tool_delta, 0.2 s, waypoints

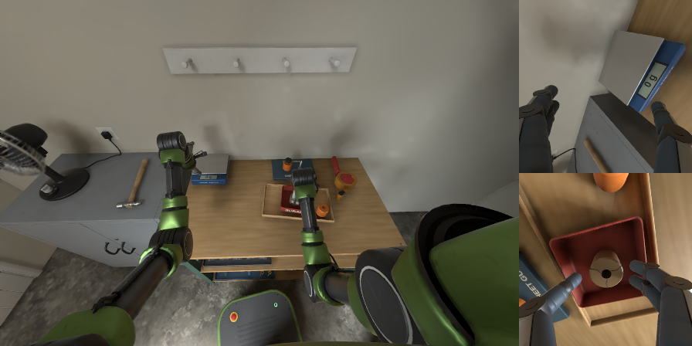R 188 743 480, 0 100 0, -30 0 -95, 68, tips 0 -43 145, 12 42 147, -12 41 147. L -316 601 597, -11 67 74, 25 74 -63, 126, tips 0 75 145, 12 -74 147, -12 -74 147. Base. Camera 819, 0 77 64, 100 0 0

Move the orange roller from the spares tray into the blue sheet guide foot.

R531505470500500508516t500492500i500507500m500508500 L500500500 B500500500
